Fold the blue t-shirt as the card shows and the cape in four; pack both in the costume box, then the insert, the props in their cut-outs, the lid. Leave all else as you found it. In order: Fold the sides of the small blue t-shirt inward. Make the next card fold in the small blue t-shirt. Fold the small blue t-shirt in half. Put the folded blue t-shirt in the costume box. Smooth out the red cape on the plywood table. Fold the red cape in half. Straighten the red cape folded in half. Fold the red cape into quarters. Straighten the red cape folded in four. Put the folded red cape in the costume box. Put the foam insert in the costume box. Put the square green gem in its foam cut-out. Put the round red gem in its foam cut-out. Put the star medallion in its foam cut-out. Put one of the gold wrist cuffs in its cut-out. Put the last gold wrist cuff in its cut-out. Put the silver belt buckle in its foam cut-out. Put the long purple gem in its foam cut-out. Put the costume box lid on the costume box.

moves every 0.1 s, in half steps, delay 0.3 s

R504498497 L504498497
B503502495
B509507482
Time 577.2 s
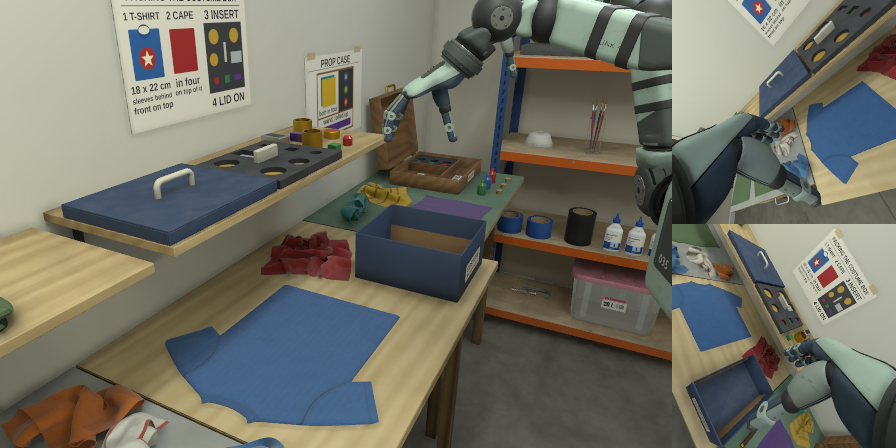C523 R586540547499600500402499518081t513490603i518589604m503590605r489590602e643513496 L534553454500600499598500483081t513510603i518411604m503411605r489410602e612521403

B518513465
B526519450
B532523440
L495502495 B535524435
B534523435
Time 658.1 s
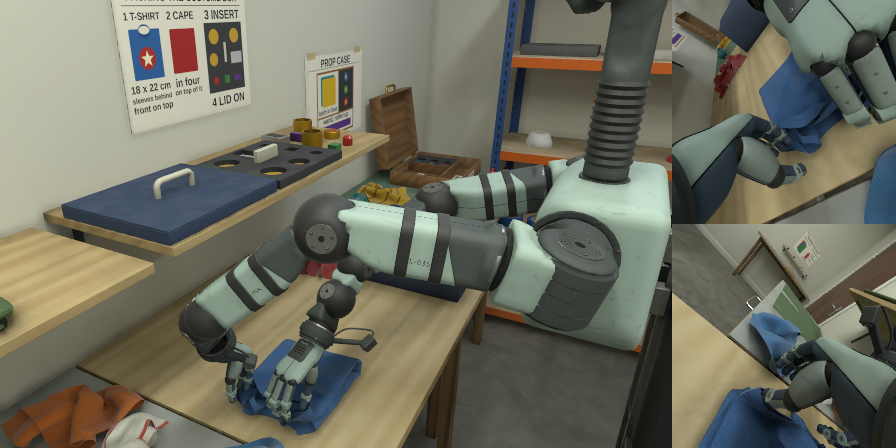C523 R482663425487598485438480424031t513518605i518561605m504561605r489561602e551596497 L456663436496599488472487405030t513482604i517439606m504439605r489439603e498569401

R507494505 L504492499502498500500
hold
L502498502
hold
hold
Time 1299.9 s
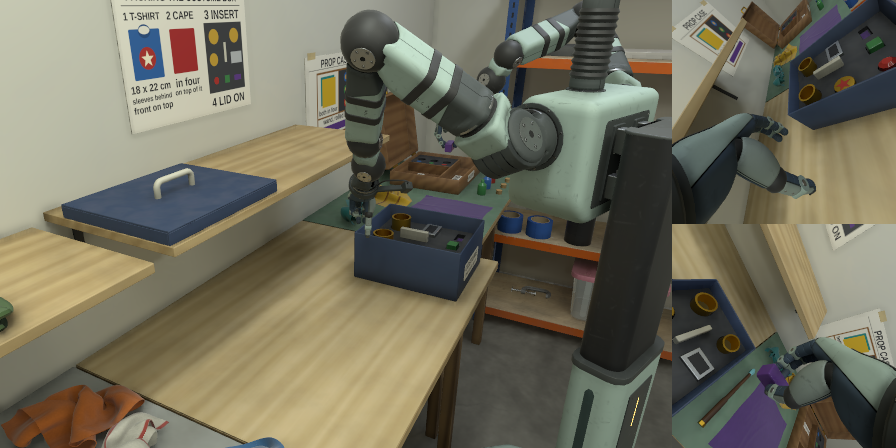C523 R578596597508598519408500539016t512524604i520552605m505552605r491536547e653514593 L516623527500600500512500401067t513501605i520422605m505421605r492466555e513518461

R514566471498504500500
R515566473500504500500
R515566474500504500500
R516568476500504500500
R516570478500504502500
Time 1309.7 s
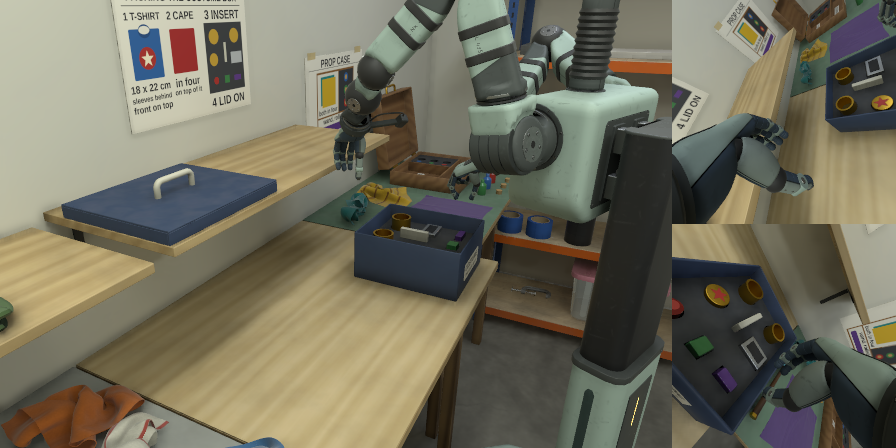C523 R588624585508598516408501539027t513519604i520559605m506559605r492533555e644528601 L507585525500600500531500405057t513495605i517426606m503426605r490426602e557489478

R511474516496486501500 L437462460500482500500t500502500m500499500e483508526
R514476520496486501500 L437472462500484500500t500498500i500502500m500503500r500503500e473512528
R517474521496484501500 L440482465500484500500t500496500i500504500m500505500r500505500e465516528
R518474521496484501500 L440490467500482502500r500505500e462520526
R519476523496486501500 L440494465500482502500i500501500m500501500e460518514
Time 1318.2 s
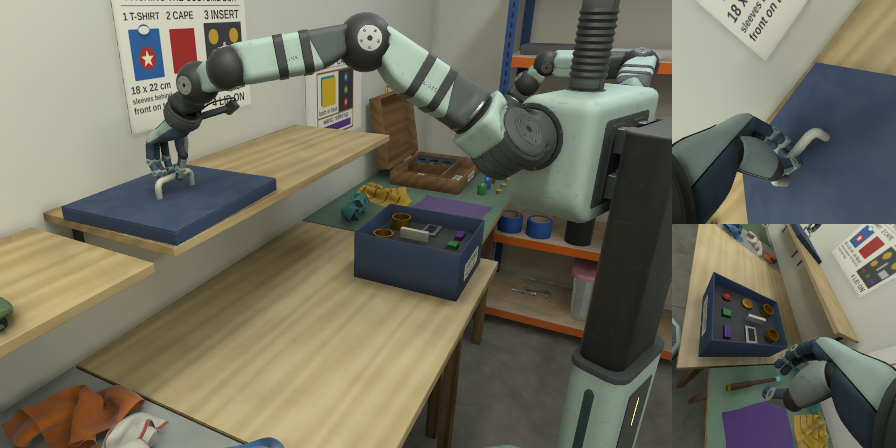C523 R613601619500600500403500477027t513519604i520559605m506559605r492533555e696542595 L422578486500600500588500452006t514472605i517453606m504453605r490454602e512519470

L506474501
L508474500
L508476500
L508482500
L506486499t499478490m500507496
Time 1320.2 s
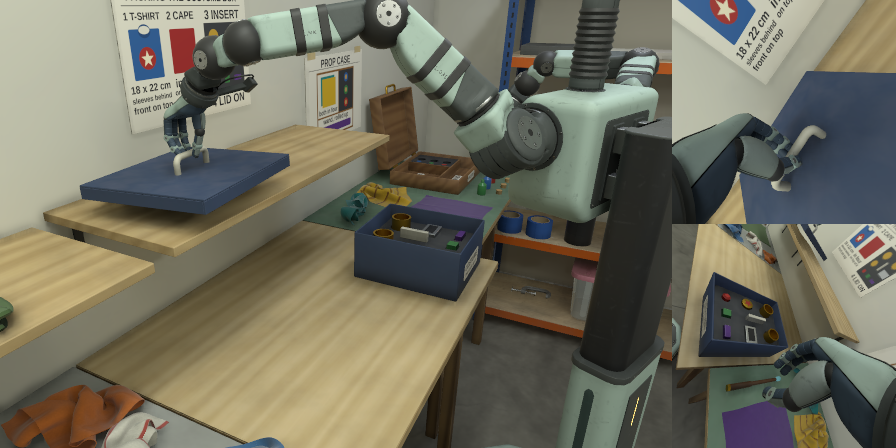C523 R613601619500600500403500477027t513519604i520559605m506559605r492533555e696542595 L433568491499600501582502443006t514471604i516452606m503454605r490456602e521509472

L560494533500522500500
L564494534500524500500i500513494
L567496537502526500500
L569496539502526500500
L569496539500526498500i498511495
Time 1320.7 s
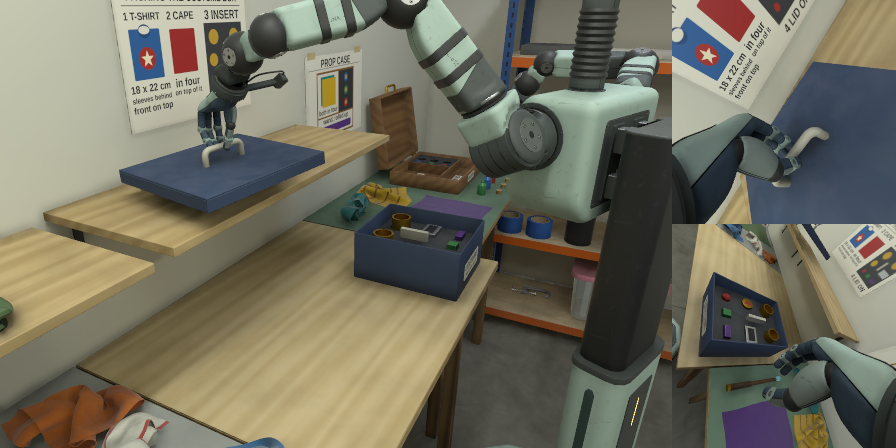C523 R613601619500600500403500477027t513519604i520559605m506559605r492533555e696542595 L448566499498600502570503428006t512472604i518453605m503454605r490454602e530501477

L568496541500526498500
L566498542500526500500
L566496542500524500500
L566496542500524500500
L566498542500526498500
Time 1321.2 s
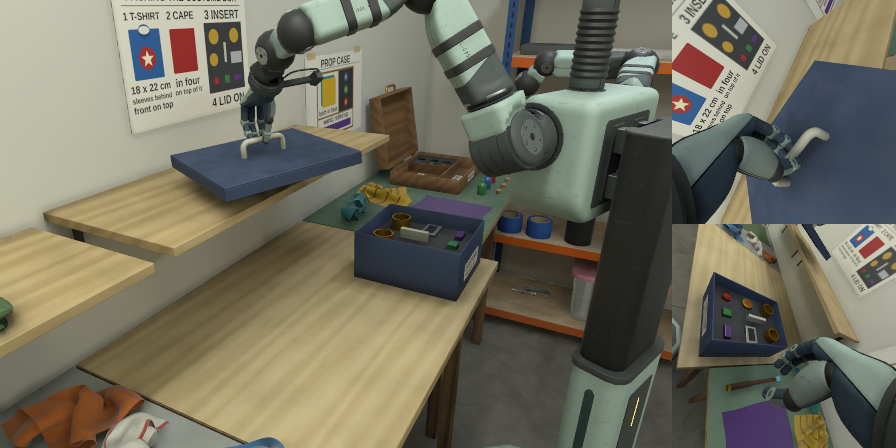C523 R614601619500600500403500477027t513519604i520559605m506559605r492533555e696542595 L464566510499600502552503415006t512472604i518453605m503454605r490454602e537497480

L564498544502526498500
L564498544502524500500t500477491
L562500545500524500500
L562500547500526500500
R502498498 L562498547500526500500
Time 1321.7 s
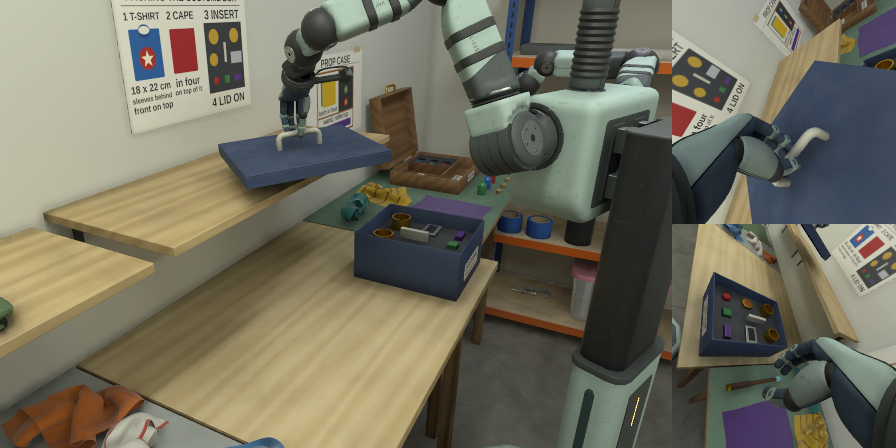C523 R614601619500600500403500477027t513520604i520559605m506559605r492533555e696542595 L484566524500600503529503404006t512472604i518453605m503454605r490454602e548494486

L562498545500524500500
L564498544502524500500e524502526
L564498544502526498500
L564500542500526498500
L561500541500526500500
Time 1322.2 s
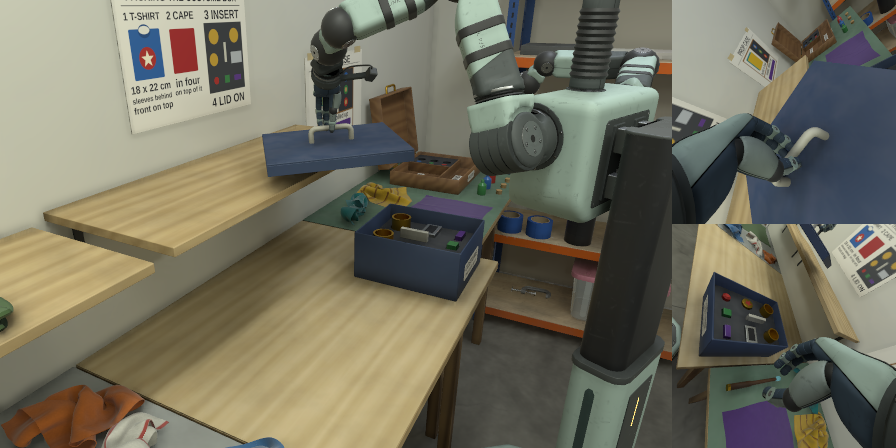C523 R614601619500600500403500477027t513520604i520559605m506559605r492533555e696542595 L501566537500600503505503400006t512472604i518453605m503454605r490454602e555493492

L563500540502524500500
L565500540502524500500t501478491m501508496r500504498
L567500537500524500500
L566500536500524500500
L566500534502524500500e513500503
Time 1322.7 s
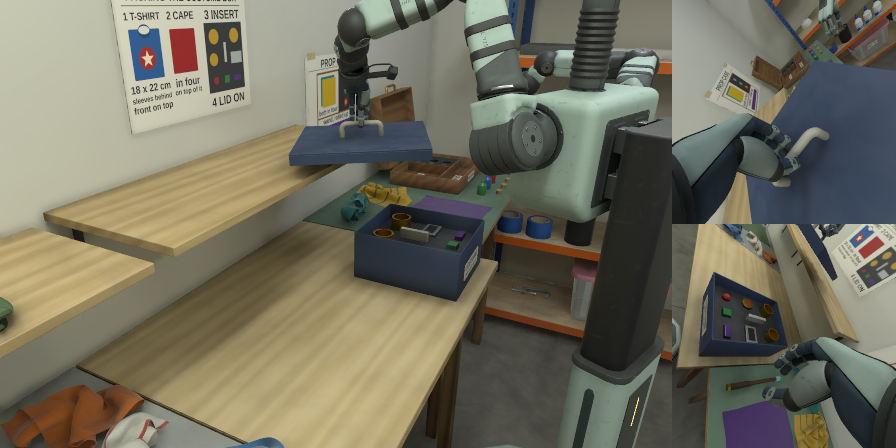C523 R614601619500600500403500477027t513520604i520559605m506559605r492533555e696542595 L519567549501600503481503402006t513472604i518453605m504454605r489454602e562494497

L566502534502524500500e511500502
L566502532500524500500e509500502
L565502530500524500500e506500501
L562500526500522500500e505502505
L558500523500520500500e503502505
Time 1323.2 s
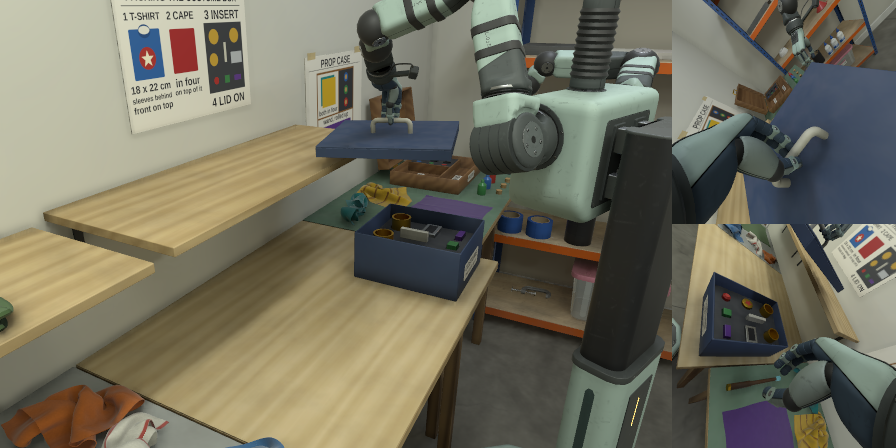C523 R614601619500600500403500477027t513520604i520559605m506559605r492533555e696542595 L537568560501600502459502409006t513472604i518453605m504454605r489455602e567494499

L553502520502518498500e496502501
L546502517502516498500e491500498
L540500514502514500500e491500498
L533500512500512500500e494500501
L530500508500510500500e492502502
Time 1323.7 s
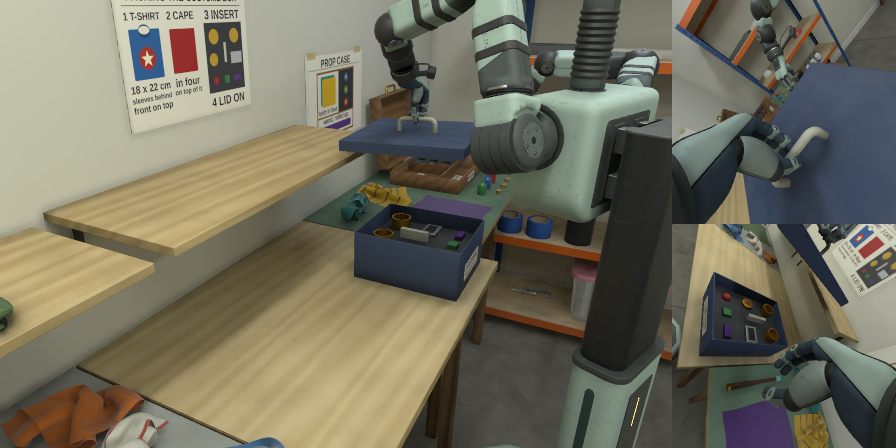C523 R614601619500600500403500477027t513520604i520559605m506559605r492533555e696542595 L553569567503600502443503418006t513472604i518453605m504454605r489455602e568494499

L524500507500508500500e492502500
L519498504502506500500e492502500
L513498502502504500500e495500503
L506498499
L502498498500502500500
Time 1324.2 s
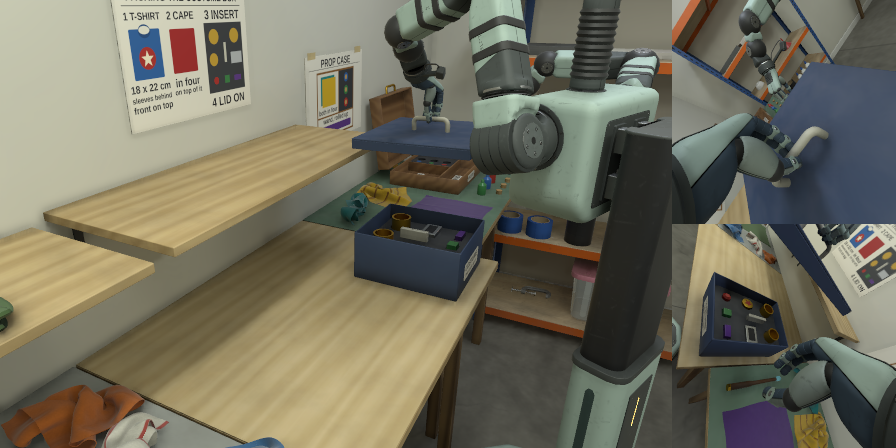C523 R614601619500600500403500477027t513519604i520559605m506559605r492533555e696542595 L560569570503600502436503423006t513472604i518453605m504454605r489455602e567494498

Lt500477491i499511496m499508495r501503499
hold
hold
hold
hold
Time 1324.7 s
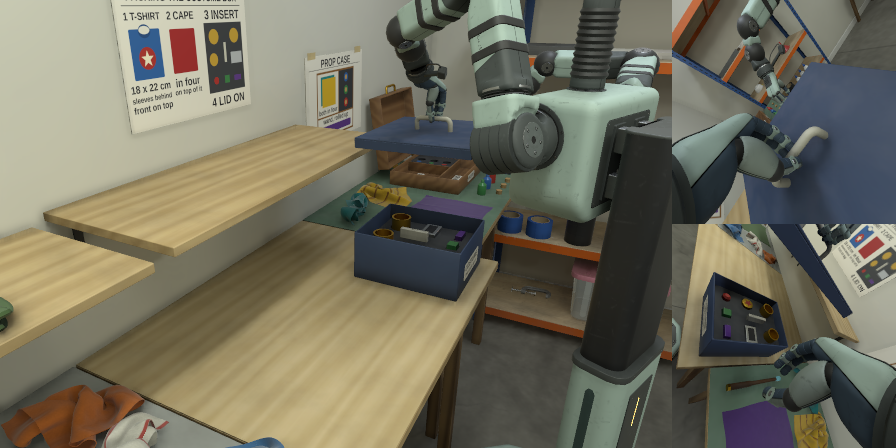C523 R614601619500600500403500477027t513519604i520559605m506559605r492533555e696542595 L561569571503600502435503424006t513472604i518453605m503454605r489455602e566493499

L498500492t499478491i499513494
hold
hold
hold
L499502496
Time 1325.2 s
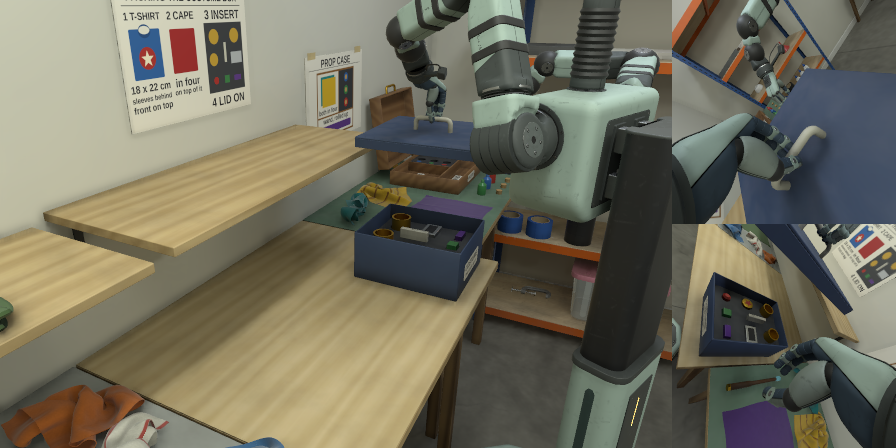C523 R614601619500600500403500477027t513520604i520559605m506559605r492533555e696542595 L561570570503600502435503424006t514472604i516452605m502454604r490456602e566493499

L502508498
L504520497500498502500e495504505
L504530499e489504504
L506540499498498502500e491508514
L504550499498496502500t498478491i501513495e490512520
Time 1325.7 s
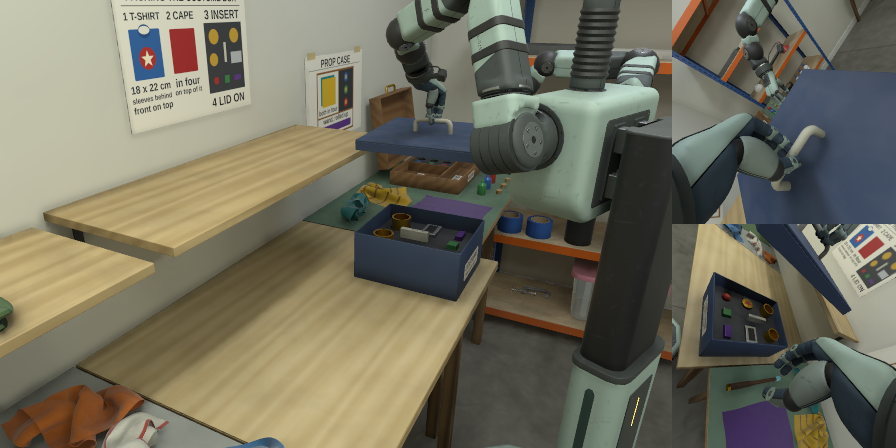C523 R614601619500600500403500477027t513519604i520559605m506559605r492533555e696542595 L561572571502600502435503424006t514472604i516452605m502454604r490457601e566494499

L504556501e484514522
L504560501500498502500e476516523
L504560501500498502500e474518524
L502560500500496502500e479522529
L500560500e471524528
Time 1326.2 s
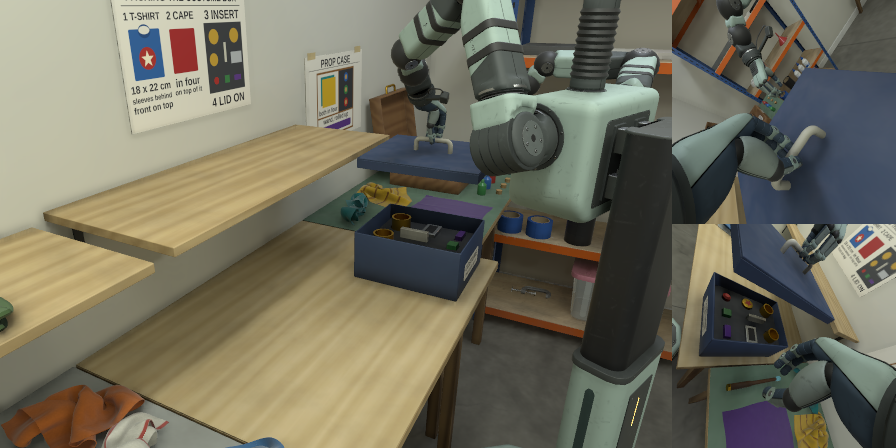C523 R614601619500600500403500477027t513520604i520559605m506559605r492533555e696542595 L562586572500600501437501423006t514472604i517452605m502454604r490456602e562497504

L498560500e465528529
L495560503e470534535
L495560503t497478491m502508496
L493560504
L492558502500500502500
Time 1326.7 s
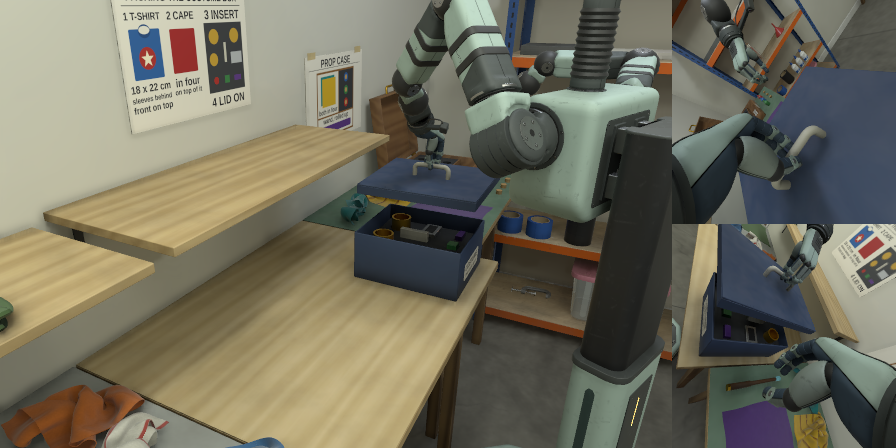C523 R614601619500600500403500477027t513519604i520559605m506559605r492533555e696542595 L562604573500600501438500421006t514472604i517452605m502454604r490456602e555504511

L490556502
L490552502500500500500
L490544502
L492534500
L494520499
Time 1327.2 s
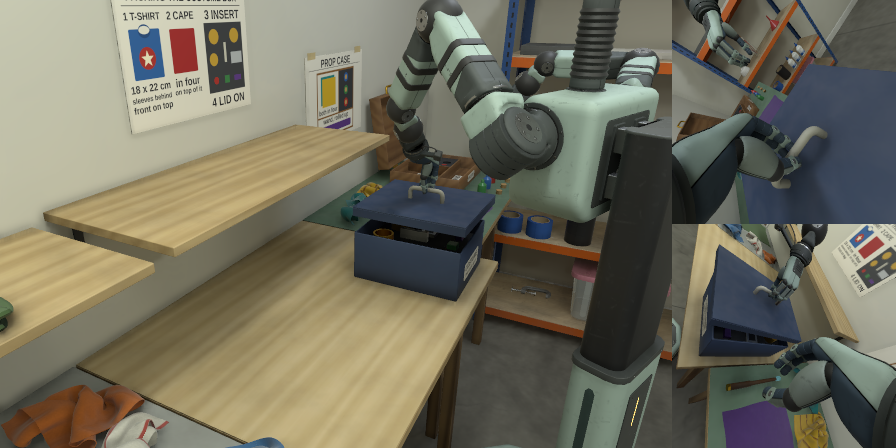C523 R614601619500600500403500477027t513520604i520559605m506559605r492533555e696542595 L560620575499600500438500422006t513472604i518453605m504454605r490456602e549514520

L496510499
L499504496
hold
hold
hold
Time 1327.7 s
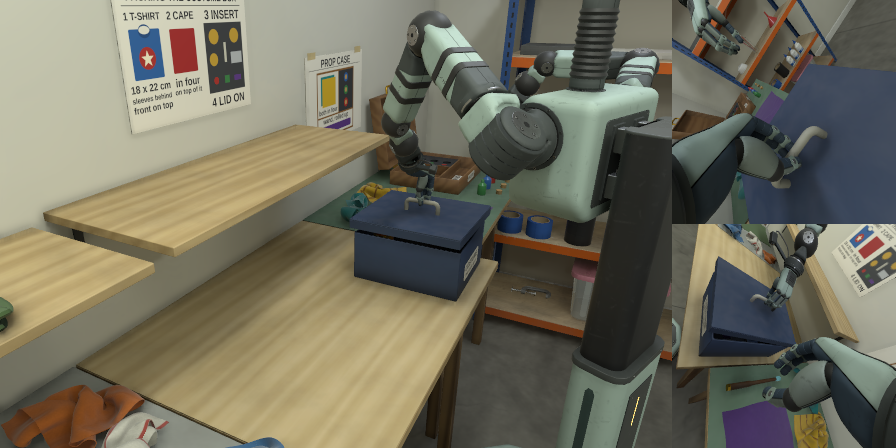C523 R614601619500600500403500477027t513519604i520559605m506559605r492533555e696542595 L558626575499600501438500422006t513472604i518453605m504454605r490456602e547519523

hold
hold
hold
hold
hold
L500498498
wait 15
L500500498
L502502500500498500500
L502504500500496502500e496504501
L502504500e490506500
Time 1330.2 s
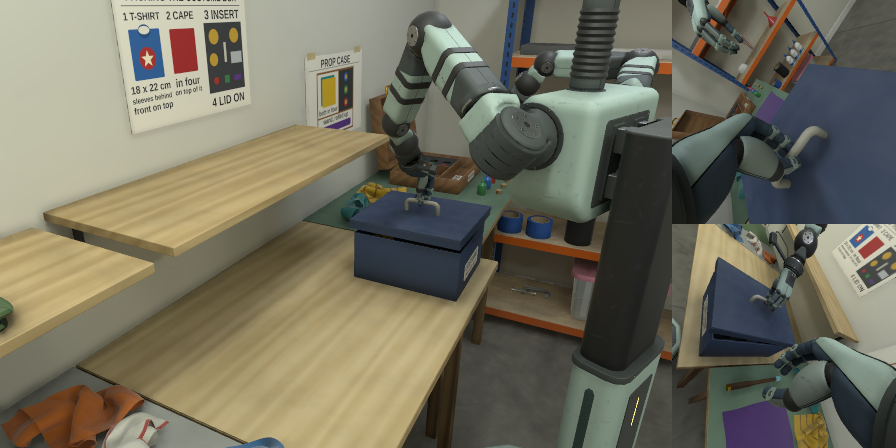C523 R614601619500600500403500477027t513519604i520559605m506559605r492533555e696542595 L558626575499600501438500422006t513472604i518453605m504454605r490456602e547519523

L500504500500496502500e490506500
L502504502e492508502
L502506502500496502500
hold
L502502500500498500500
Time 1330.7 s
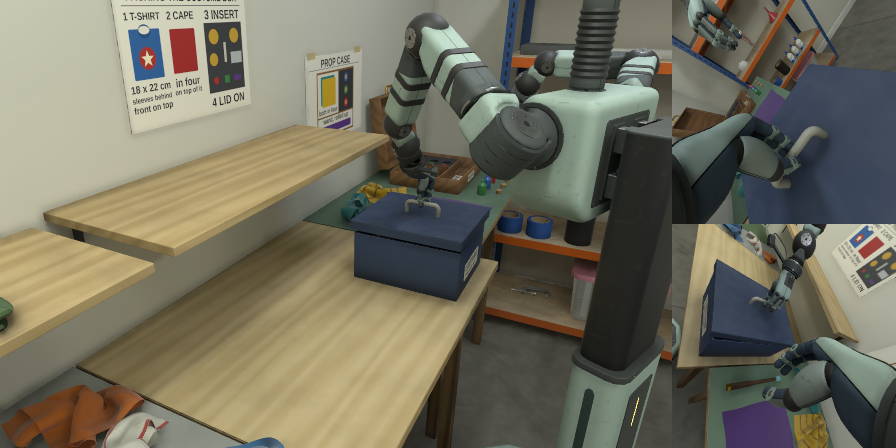C523 R614601619500600500403500477027t513519604i520559605m506559605r492533555e696542595 L559628576498600501440499420006t513472604i518453605m504454605r490456602e545520523

hold
hold
hold
hold
L500502498500500502500
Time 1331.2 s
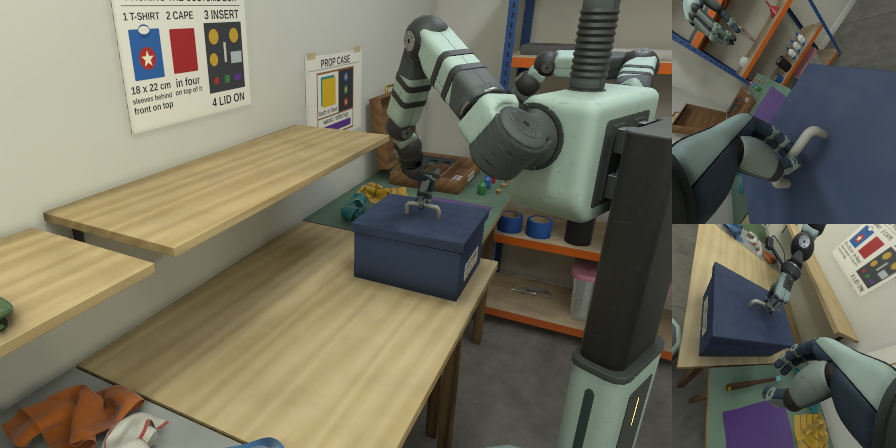C523 R614601619500600500403500477027t513519604i520559605m506559605r492533555e696542595 L559629577498600500442499419006t513472604i518453605m504454605r490456602e546521524

L500504498
L500504498
L499504496
L501506496
L501506496t499478491i499512495m500507497
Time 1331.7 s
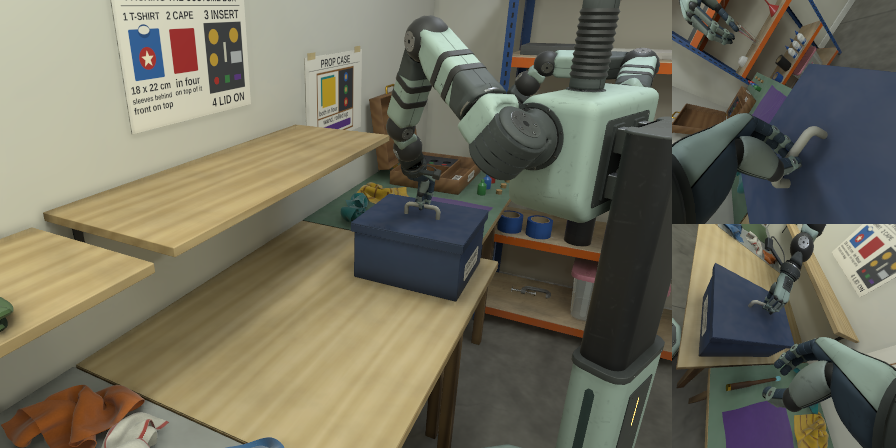C523 R614601619500600500403500477027t513520604i520559605m506559605r492533555e696542595 L559630577497600500442498419006t513472604i518453605m504454605r490456602e546521524

L499504496
L499504496
L500504498500498500500
L500504498
L501504496
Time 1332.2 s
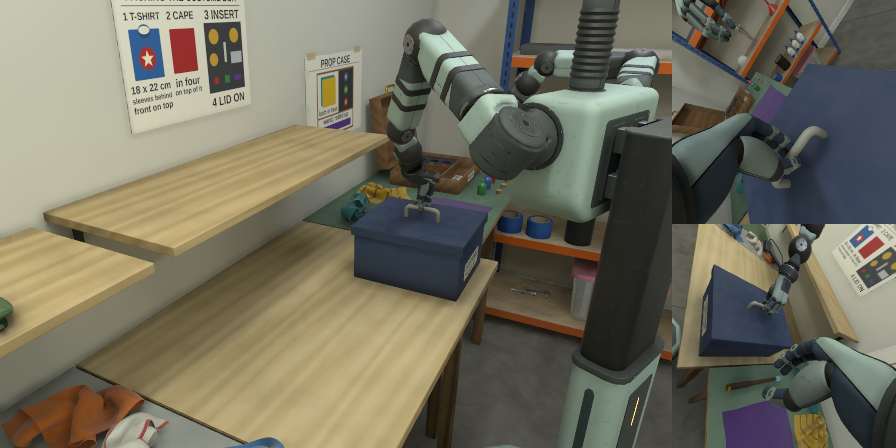C523 R614601619500600500403500477027t513519604i520559605m506559605r492533555e696542595 L559632577497600500442498419006t513472604i517453605m504454605r490456602e546523525

L501506496
L499506496
L500504498
L500504498
L499504496
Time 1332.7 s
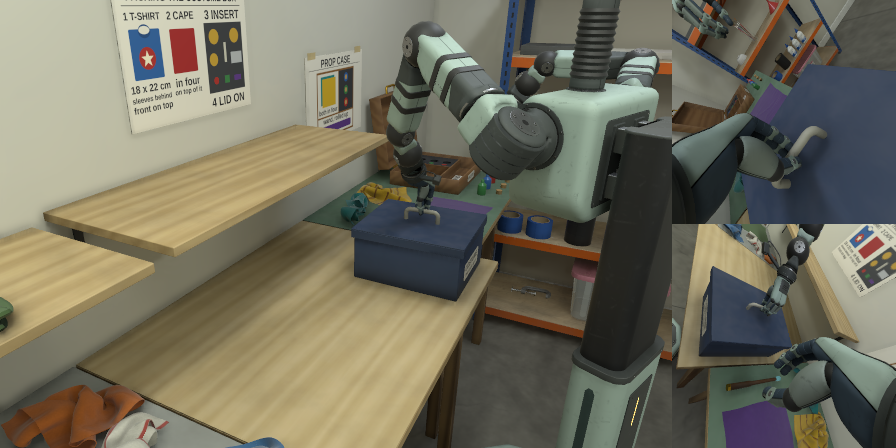C523 R614601619500600500403500477027t513519604i520559605m506559605r492533555e696542595 L559634577497600500442498418006t513472604i517453605m504454605r490456602e545524526

L499504496
L501504496
L502506498
L500504498
L499498496
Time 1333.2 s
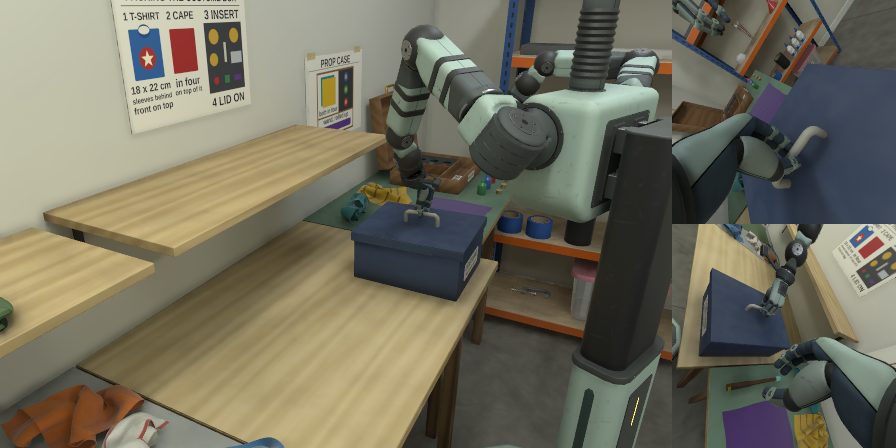C523 R614601619500600500403500477027t513519604i520559605m506559605r492533555e696542595 L559635577497600500442498418006t513472604i517453605m504454605r490456602e545526527

hold
hold
L500498498
hold
hold
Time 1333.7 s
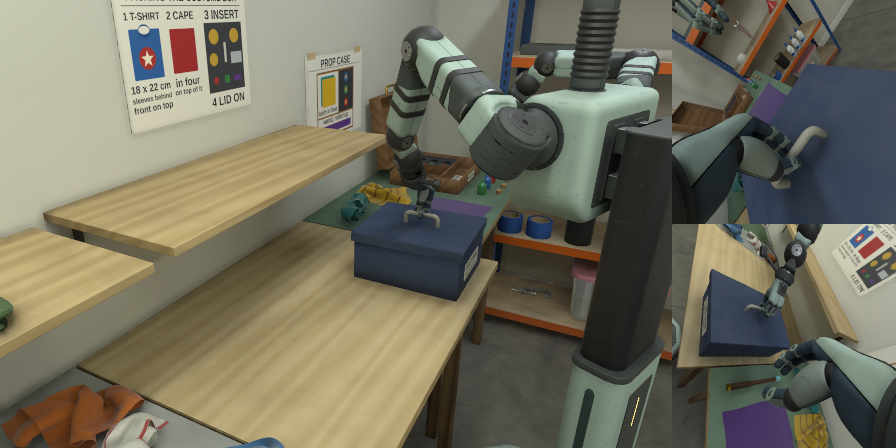C523 R614601619500600500403500477027t513519604i520559605m506559605r492533555e696542595 L559636577497600500442498418006t513472604i517453605m504454605r490456602e545526527

hold
L500502498500502500500
L500506498
L499506496500502500500
L499506496
L499508496
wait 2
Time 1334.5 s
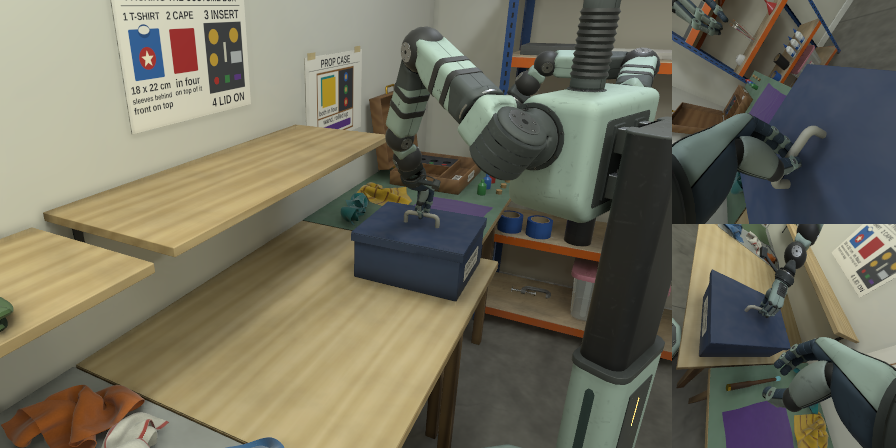C523 R614601619500600500403500477027t513520604i520559605m506559605r492533555e696542595 L559636577497600500441499419006t513472604i517453605m504454605r490456602e545526527

hold
L499508496
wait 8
L499504494
L499502494t498483494i500508497m500505497r500502499
L499502496t499494498i500503499m500502499r500501500
Lt500501500i500499500m501500500r500499500
Lm500499500
Li500499500m500499500r500499500
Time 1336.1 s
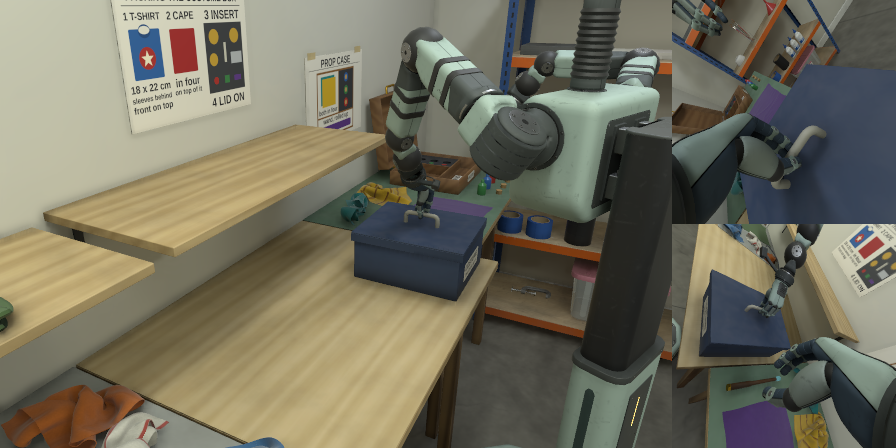C523 R614601619500600500403500477027t513519604i520559605m506559605r492533555e696542595 L559636577497600500441498419006t513472605i517453605m503454605r490456602e545526527

Lt500501500i500499500m500499500r500498500
Lt500503500i500497500m500497500r500496500
Lt500506500i500493500m500492500r500492500
Lt500508500i500490500m500489500r500489500
Lt499509500i501489500m500488500r500486500
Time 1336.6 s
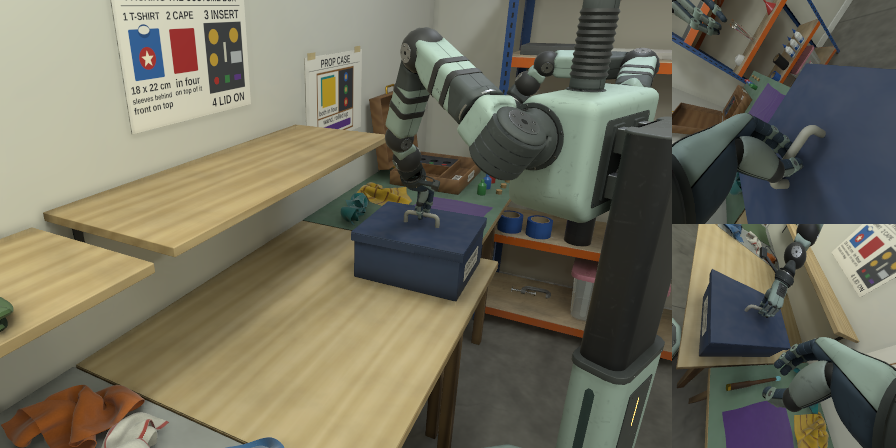C523 R614601619500600500403500477027t513519604i520559605m506559605r492533555e696542595 L559636577497600500441498419010t513474605i517451605m504453605r490454602e545527527

Lt499505500i501492500m500491500r500490500
Lr500494500
hold
hold
L499496496t500501500i500499500r500499500
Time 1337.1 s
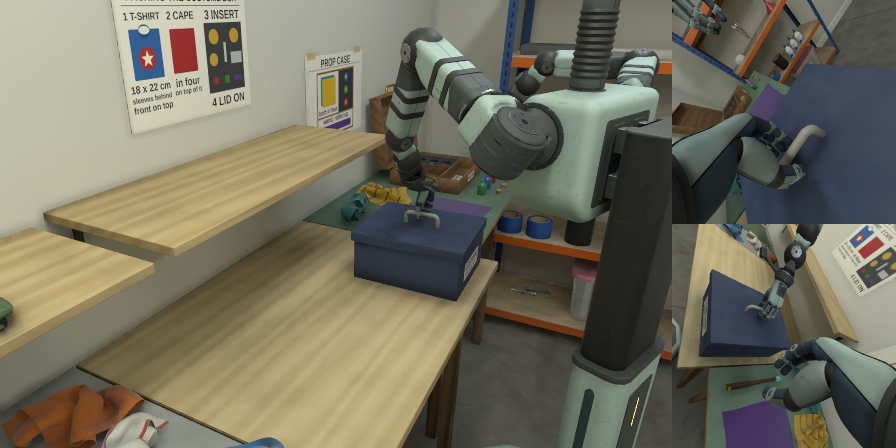C523 R614601619500600500403500477027t513520604i520559605m506559605r492533555e696542595 L559636577497600500441498419033t512484605i518438605m504438605r489438602e545527527

L499488496t500503500i500497500m500497500r500497500
L499478496
L502466498
L502460498
L502472498
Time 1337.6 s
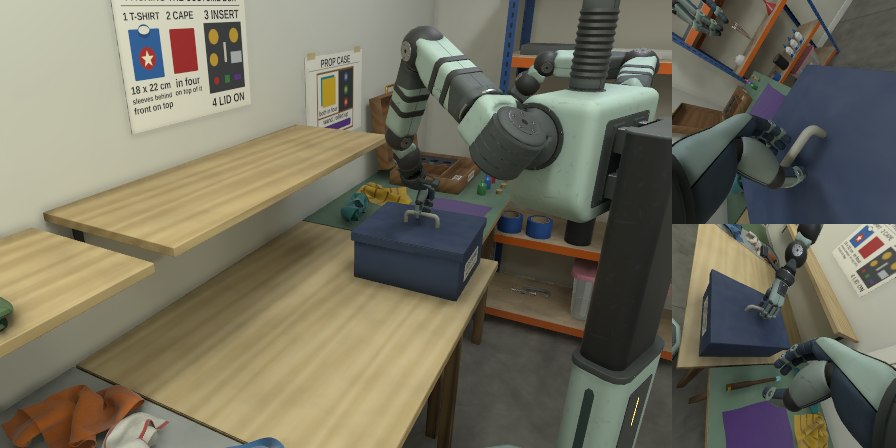C523 R614601619500600500403500477027t513519604i520559605m506559605r492533555e696542595 L559635577497600500441498419038t512486605i518436605m504436605r489435602e545526527

hold
hold
hold
hold
L497492495t500501500i500499500m500499500r500498500
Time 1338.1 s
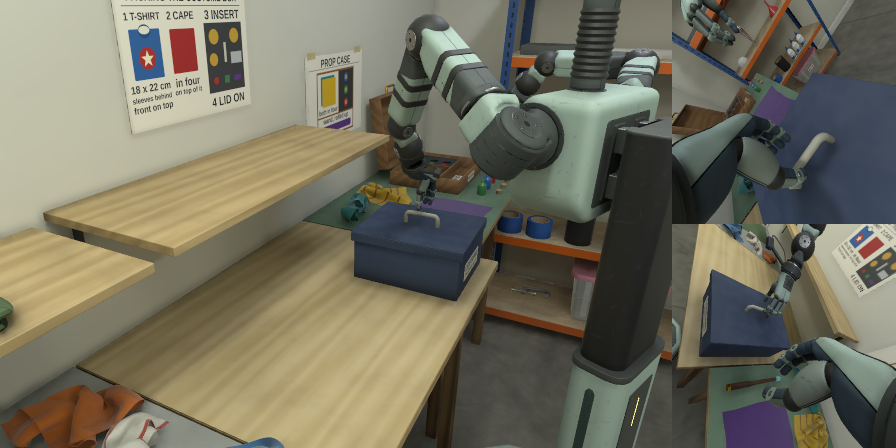C523 R614601619500600500403500477027t513520604i520559605m506559605r492533555e696542595 L559629577497600500441498419040t512487605i518434605m504434605r489434602e546520524

L496484491t500505500i500495500m500495500r500495500
L493472487
L490464482t501501500i500499500m500499500r500499500
L484460473500498500500t501502500i500498500m500498500r500498500
L479464466500494500500t500505500i500495500m500495500r500495500
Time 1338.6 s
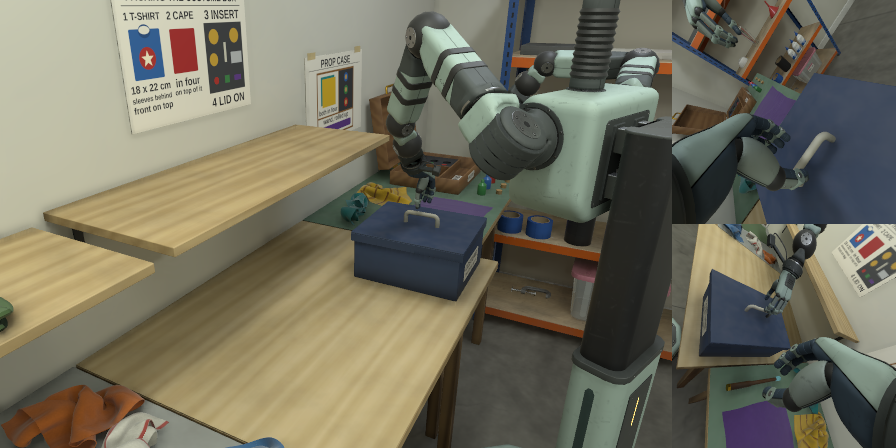C523 R614601619500600500403500477027t513519604i520559605m506559605r492533555e696542595 L559627577497600500441498419045t512489605i518432605m504431605r489431602e546519523

L474470460502488498500t500509500i500491500m500491500r500491500
L471474457502484498500
L466478454500484498500m500496500
L463480450500484500500
L461482449500484500500
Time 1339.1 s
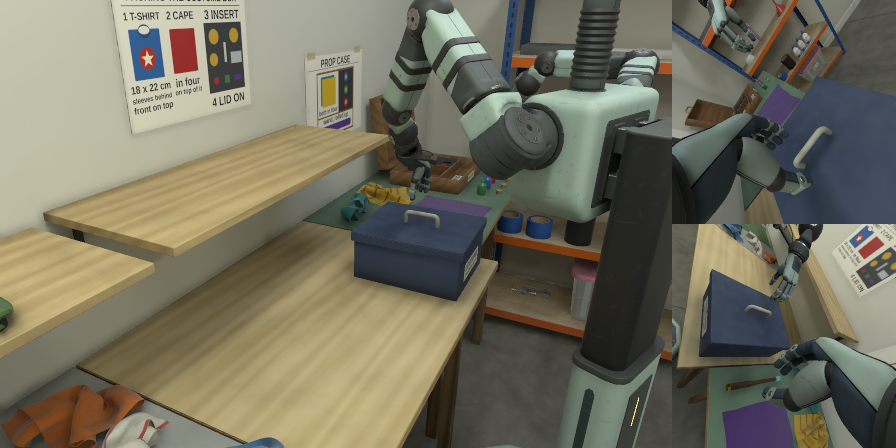C523 R614601619500600500403500477027t513519604i520559605m506559605r492533555e696542595 L552617568497600501448499415062t512498605i518423605m503423605r489423602e545509513

L458484445500484498500
L456486442500484498500
L453490438500484498500
L450492437500484498500
L450492437500484500500
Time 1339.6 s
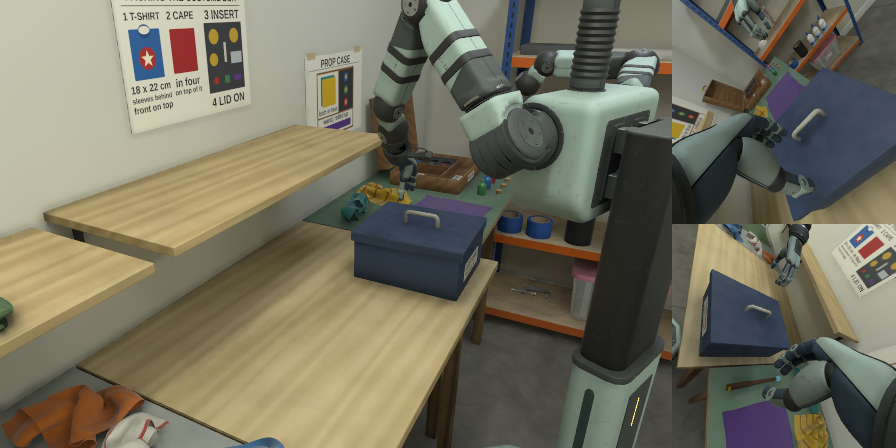C523 R614601619500600500403500477027t513519604i520559605m506559605r492533555e696542595 L541612554499600500462500408065t513500605i518422605m503422605r489421602e540503501

L456496444500488500500
L464498452500490498500
L475498466
L483498479500496500500
L492500489
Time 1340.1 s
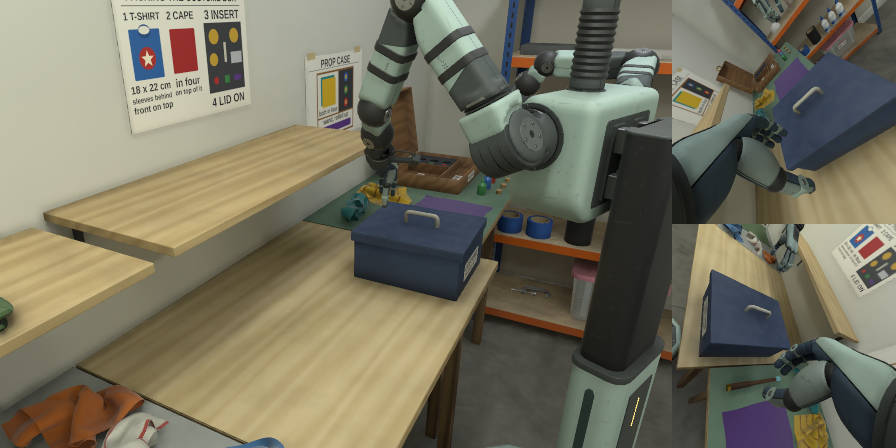C523 R614601619500600500403500477027t513519604i520559605m506559605r492533555e696542595 L530611540500600500473500404065t513500605i518422605m503422605r489421602e535501490

hold
hold
hold
hold
hold
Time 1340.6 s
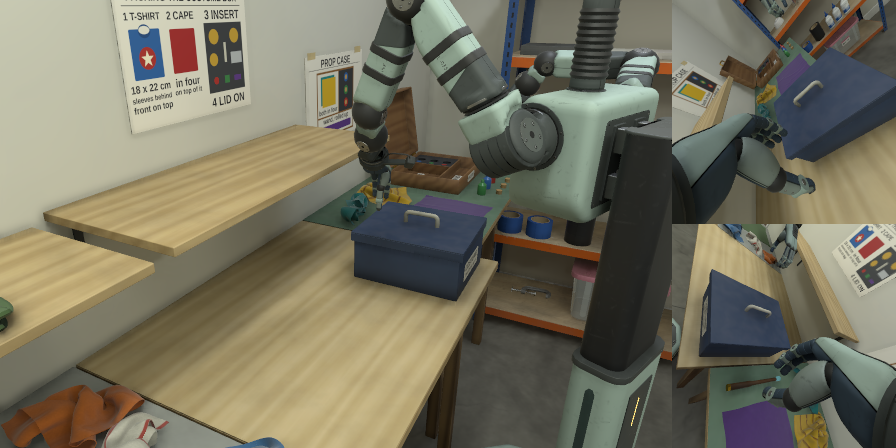C523 R614601619500600500403500477027t513519604i520559605m506559605r492533555e696542595 L527611536500600500476500403065t513500605i518422605m503422605r489421602e533501486

hold
hold
hold
hold
hold
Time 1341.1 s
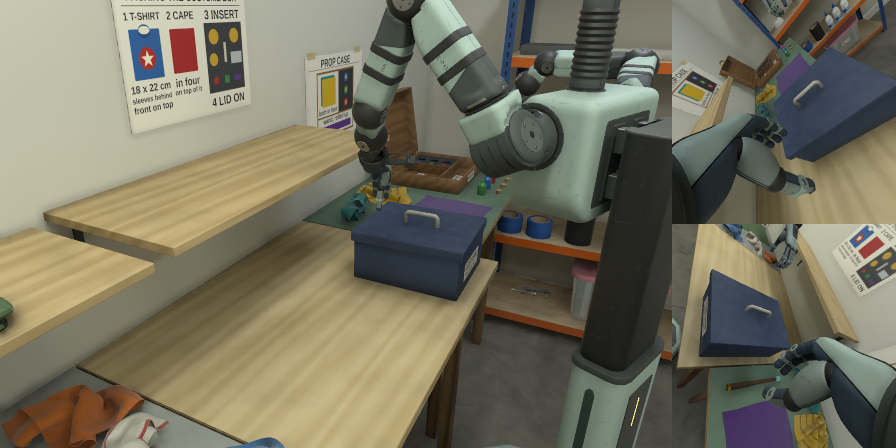C523 R614601619500600500403500477027t513519604i520559605m506559605r492533555e696542595 L527611536500600500476500403065t513500605i518422605m503422605r489421602e533501486

hold
hold
